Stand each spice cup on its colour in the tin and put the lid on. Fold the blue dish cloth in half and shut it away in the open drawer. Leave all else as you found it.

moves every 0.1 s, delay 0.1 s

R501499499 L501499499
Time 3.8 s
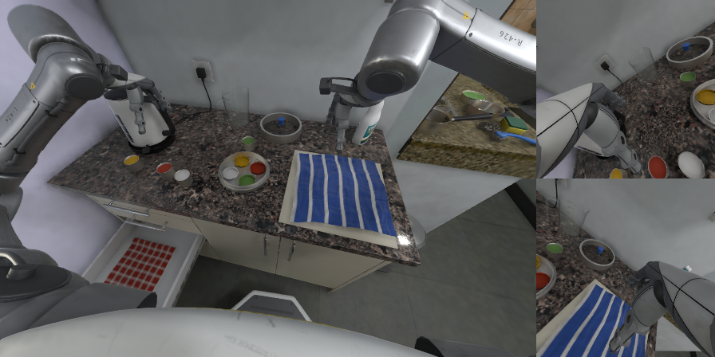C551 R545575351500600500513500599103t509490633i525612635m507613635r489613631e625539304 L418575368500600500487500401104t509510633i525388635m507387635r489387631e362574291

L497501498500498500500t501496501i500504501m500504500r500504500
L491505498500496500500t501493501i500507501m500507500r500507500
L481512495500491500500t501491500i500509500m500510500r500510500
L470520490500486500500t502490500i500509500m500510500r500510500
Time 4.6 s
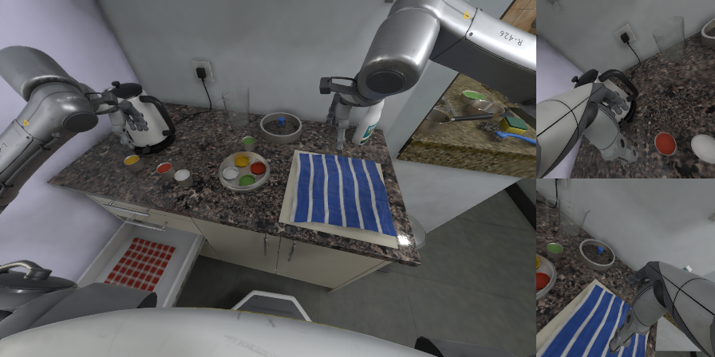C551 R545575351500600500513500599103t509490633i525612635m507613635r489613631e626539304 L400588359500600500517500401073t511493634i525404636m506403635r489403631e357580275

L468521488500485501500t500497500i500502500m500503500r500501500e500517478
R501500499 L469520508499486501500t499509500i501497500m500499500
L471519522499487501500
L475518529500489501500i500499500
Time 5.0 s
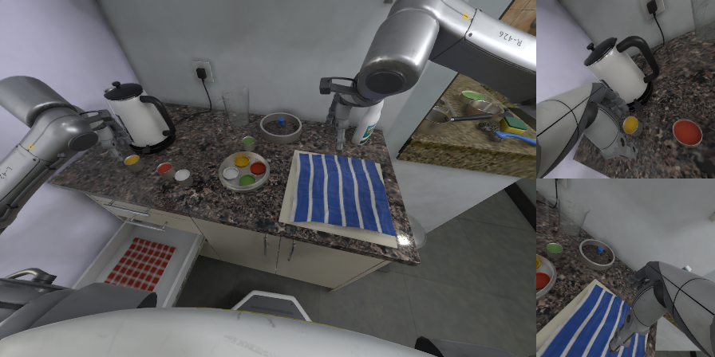C551 R545575351500600500513500599103t509490633i525612635m507613635r489613631e626539304 L385597358500600500538499407067t512490634i525406636m506406635r489405631e356587265

L482515524500492501500
L491513512501495501500
L498508503
L500503500
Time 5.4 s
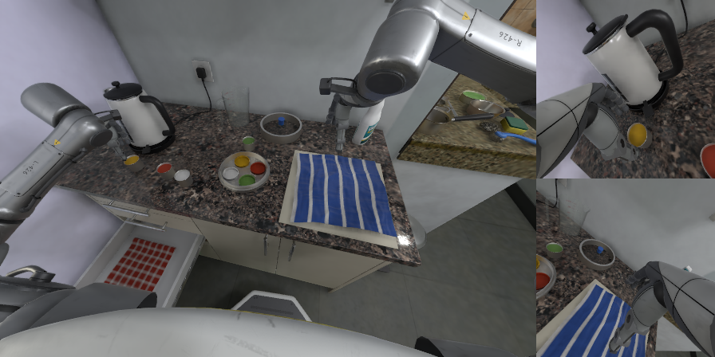C551 R545575351500600500513500599103t509490633i525612635m507613635r489613631e626539303 L378604366500600500547500412071t512492634i525406636m506405635r489405631e358589268

L501500499500500500500
hold
hold
hold
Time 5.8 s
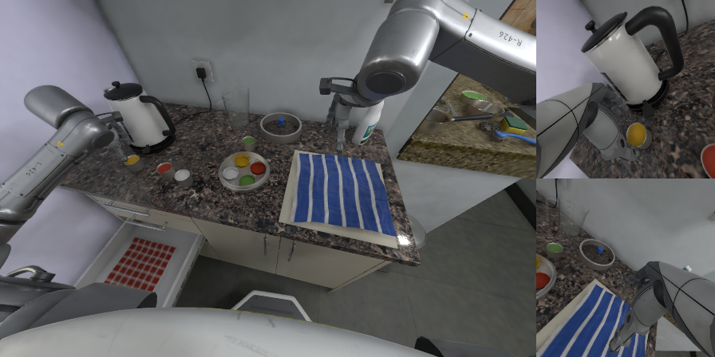C551 R545575351500600500513500599103t509490633i525612635m507613635r489613631e626539304 L378605366500600500548500412071t512492634i525406636m506405635r489405631e358590268

hold
L501497498
L502497498
hold
hold
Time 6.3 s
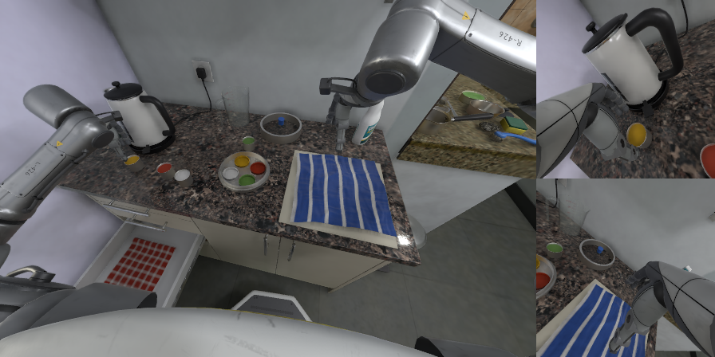C551 R545575351500600500513500599103t509490633i525612635m507613635r489613631e626539304 L378604366500600500548500412071t512492634i525406636m506405635r489405631e358590269

hold
L500504499t500497500i500502500m500503500r500504500
L500511499t501496500i500504500m500505500r500505500
L500519499t501496500m500505500r500505500
L500524499t501496500i500504500m500505500r500505500
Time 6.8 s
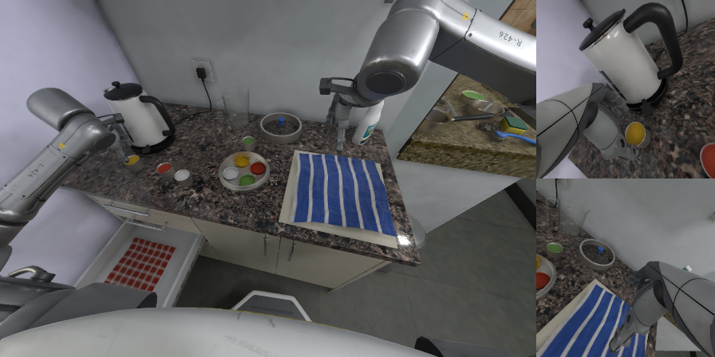C551 R545575351500600500513500599103t509490633i525612635m507613635r489613631e625539304 L378607366500600500547500412066t512490634i525408636m506408635r489408631e358591268

L501521499t501496500i500504500
L501514499t500495500i500502500
L501506499t500501500m500501500
Lt500497500i500502500m500501500
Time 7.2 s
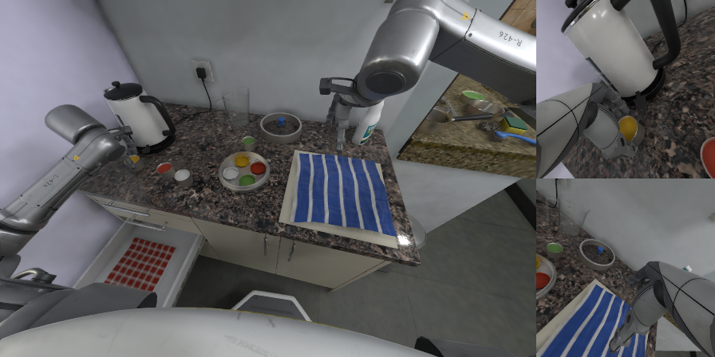C551 R545575351500600500513500599103t509490633i525612635m507613635r489613631e626539304 L378616366500600500548500412056t513485634i525412636m506413635r489413631e360595265

L501499499t500501500i500501500
hold
Lt500499500i500502500m500502500r500502500
Lt501495500i500505500m500505500r500505500
Li500505500m500505500r500505500
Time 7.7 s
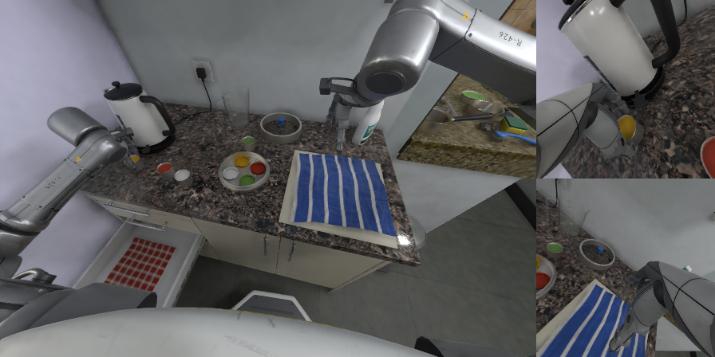C551 R545575351500600500513500599103t509490633i525612635m507613635r489613631e626539304 L378617367500600500547500412053t513484634i525415636m506415635r489414631e360596265

Lt501496500i500506500m500505500r500505500
Lt500501500i500506500m500501500r500505500
Li500506500r500505500
Lt500499500i500501500m500501500r500505500
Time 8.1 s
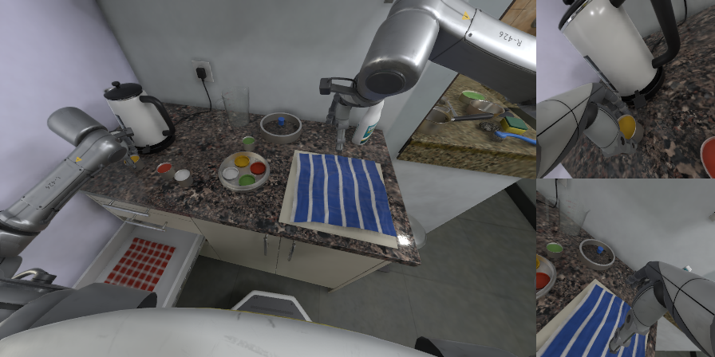C551 R545575351500600500513500599103t509490633i525612635m507613635r489613631e626539304 L378617367500600500548500412046t513483634i525422636m506418636r489421631e360596265

Lt501489499i500504499m500503499r500504500
Lt502481497i499508498m500505499
Lt502477495i499512497m500507498
Lt502479495
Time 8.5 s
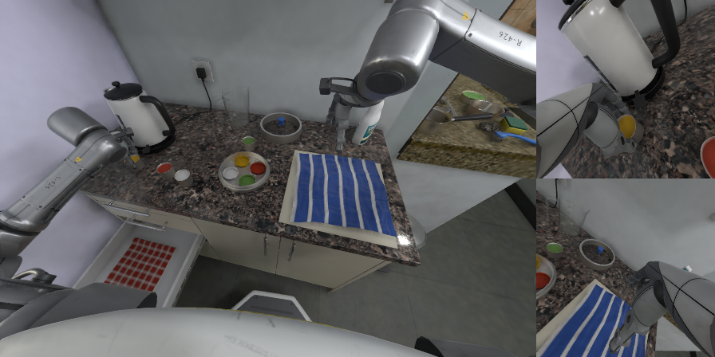C551 R545575351500600500513500599103t509490633i525612635m507613635r489613631e626539304 L378617367500600500547500412043t514480634i525422636m506419635r489426631e360596265

Lt502478495i499514497m500509498r500502500
L501497499t501479496
L501491499t501478496
L501483498500501500500t502478496r500503499
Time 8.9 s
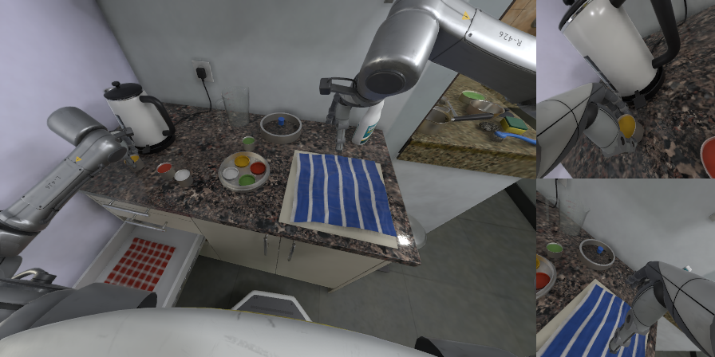C551 R545575351500600500513500599103t509490633i525612635m507613635r489613631e626539304 L378616367500600500548500412042t514480634i525423636m506419635r489426631e360596265

L504471497500502500500t502477495
L509461494500504500500t502477495
L519462489500509500500t502477495
L529468484500514500500t502477495
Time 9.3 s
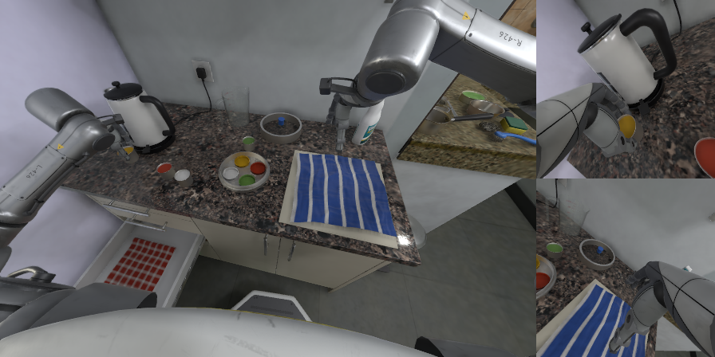C551 R545575351500600500513500599103t509490633i525612635m507613635r489613631e626539303 L381603365500600500543500410042t514480634i525423636m506420635r489427631e358591268

L534475481500517500500t502477495
L535481481500518500500t502477495
L535485483500518499500t502477495
L536487486499518499500t502477495
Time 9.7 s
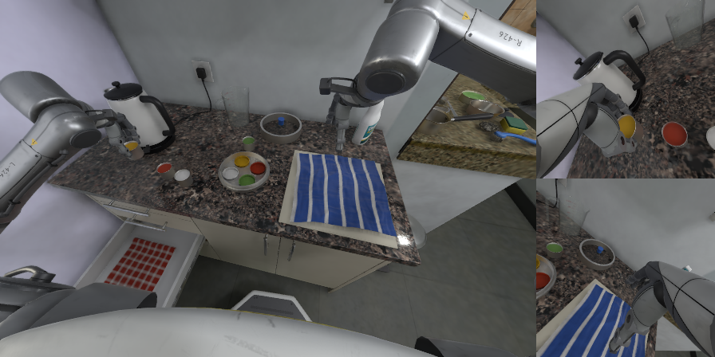C551 R545575351500600500513500599103t509490633i525612635m507613635r489613631e625539304 L395594358499600501519501402042t514480634i525423636m506420635r489427631e356586268

L536489491499518499500t502477495
L536490495500518499500t502477495
L535492499500518499500t502477495
L535493504500519500500t502477495
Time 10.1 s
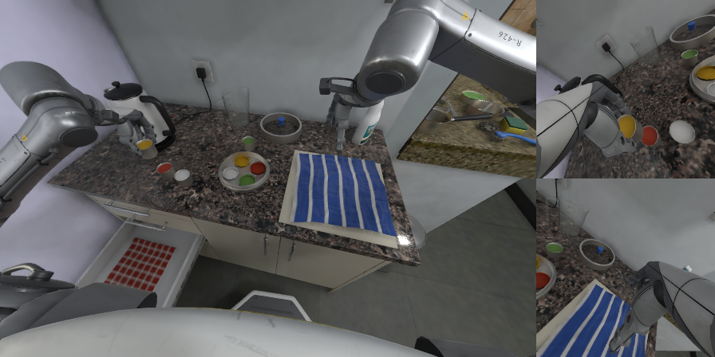C551 R545575351500600500513500599103t509490633i525612635m507613635r489613631e625539304 L411589355500600500492500400042t514480634i525423636m506420635r489427631e357584272

L535495508500519500500t502477495
L535497511500518499500t502477495
L535498514500518499500t502477495
L535498515500518499500t502477495
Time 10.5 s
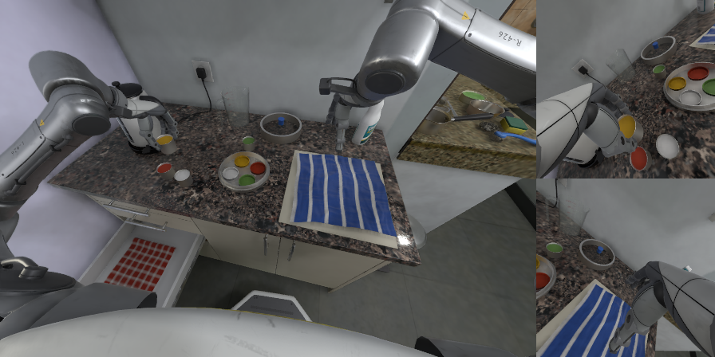C551 R545575351500600500513500599103t509490633i525612635m507613635r489613631e625539304 L425588359499600500465500406042t514480634i525423636m506420635r489427631e360582282

L535499515500518499500t502477495
L535500514500518499500t502477495
L535501512501518499500t502477495
L535503511501518499500t501477495
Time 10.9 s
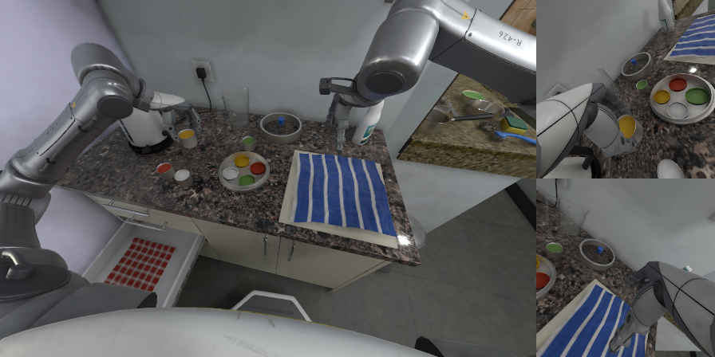C551 R545575351500600500513500599103t509490633i525612635m507613635r489613631e625539304 L440588366499600499441499419042t514480634i525423636m506420635r489427631e367582295

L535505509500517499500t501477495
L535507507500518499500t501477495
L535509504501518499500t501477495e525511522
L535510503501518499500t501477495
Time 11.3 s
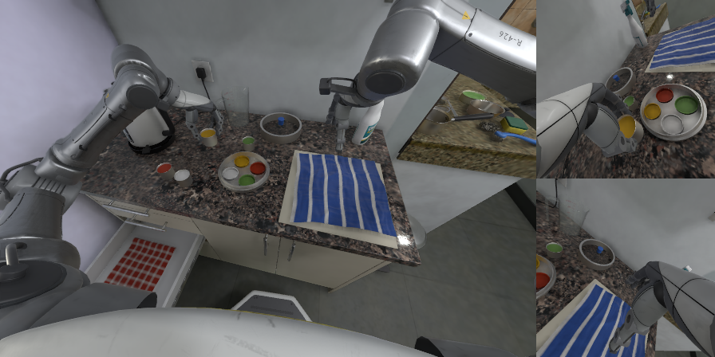C551 R545575351500600500513500599103t509490633i525612635m507613635r489613631e625539303 L455591370500600499421499438042t514480634i525423636m506420635r489427631e375584305

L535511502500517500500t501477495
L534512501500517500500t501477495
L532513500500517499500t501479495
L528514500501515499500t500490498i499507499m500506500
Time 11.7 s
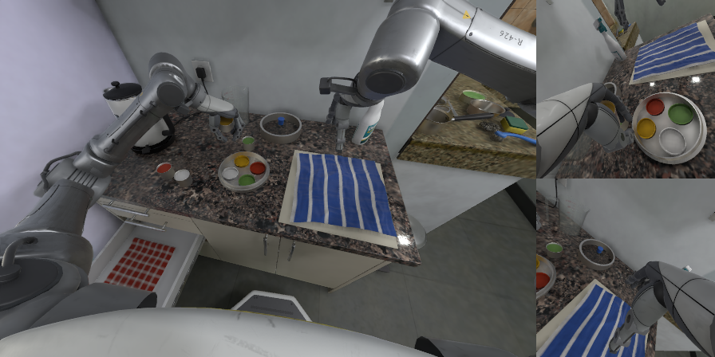C551 R545575351500600500513500599103t509490633i525612635m507613635r489613631e625539303 L470597371500600499408499461013t517461630i524435633m506427634r489428631e386587314

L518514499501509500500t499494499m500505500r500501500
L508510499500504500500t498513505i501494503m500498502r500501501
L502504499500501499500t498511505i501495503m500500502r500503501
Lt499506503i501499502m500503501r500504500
